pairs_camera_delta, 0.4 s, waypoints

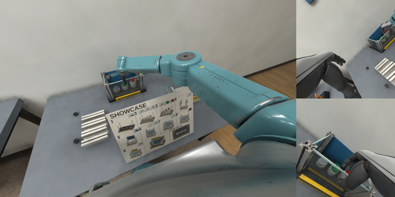R -164 -126 681, -1 56 83, -30 -79 53, 36, tips 15 21 124, 24 73 126, 6 72 125. L -479 -2 227, 0 62 79, 34 74 -58, 96, tips 15 12 123, 21 -106 124, 4 -106 125. Base. Head -20 52. Camera 1390, 0 -62 -79

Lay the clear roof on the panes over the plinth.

R: position x=+4 y=-22 z=-27 rotation rx=+0.0 ry=-0.2 rz=-0.3 grip=-1 thumb thumb_x=+0 thumb_y=+0 thumb_z=+0 index index_x=+0 index_y=+0 index_z=+0 middle middle_x=+0 middle_y=+0 middle_z=+1 | L: position x=+0 y=+0 z=+0 rotation rx=+0.1 ry=-0.1 rz=+0.1 | base forward=+0 left=+0 turn_left=+0.0
